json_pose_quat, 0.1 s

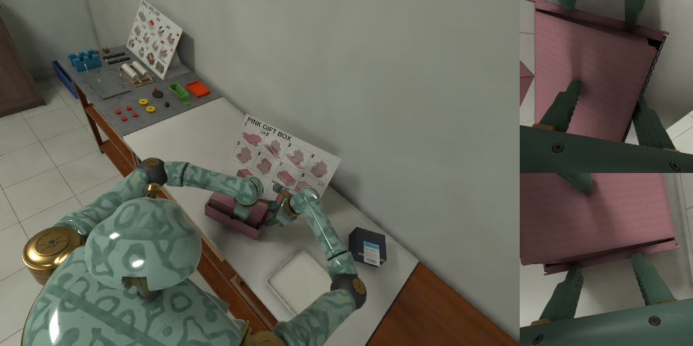R 572 -121 88, 0 44 -90, 100 -1 -1, 56. L 539 -35 111, 27 1 -96, -96 2 -27, 57. Base. Camera 9 -158 981, 63 13 -76, 39 -90 17
{"right": {"position": [0.572, -0.121, 0.088], "rotation": [0.161, -0.693, -0.685, -0.158], "gripper": 0.056}, "left": {"position": [0.539, -0.035, 0.111], "rotation": [0.098, -0.694, 0.707, -0.091], "gripper": 0.057}, "base": [0.000, 0.000, 0.000]}

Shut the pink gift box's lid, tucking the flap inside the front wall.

{"right": {"position": [0.572, -0.121, 0.086], "rotation": [0.162, -0.694, -0.684, -0.154]}, "left": {"position": [0.537, -0.035, 0.109], "rotation": [0.095, -0.694, 0.708, -0.089], "gripper": 0.055}}
